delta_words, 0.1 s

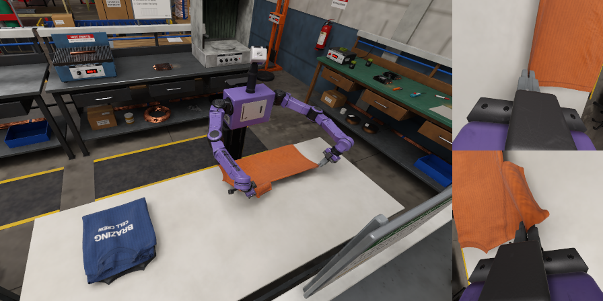R 217 985 742, 39 85 35, 42 17 -89, 7. L 705 991 999, -41 91 -2, -42 -17 89, 3. Base. Camera 1909, 5 67 74, 100 -7 0

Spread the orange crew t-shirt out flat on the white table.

R right 0 open 1 L right 0 tipaway 0 close 2 B560500500
